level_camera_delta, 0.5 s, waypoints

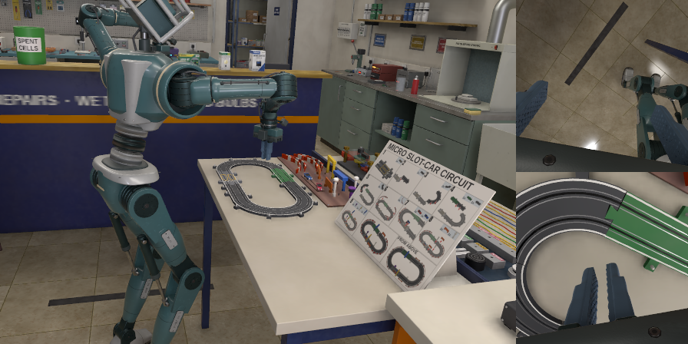R 65 522 1715, -1 100 0, 80 1 -60, 12. L -437 261 2103, 0 100 0, 65 0 -76, 110. Base. Camera 581, 2 33 95, 100 -6 0

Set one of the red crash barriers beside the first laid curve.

R619504555500439499499 L500500500 B500500500
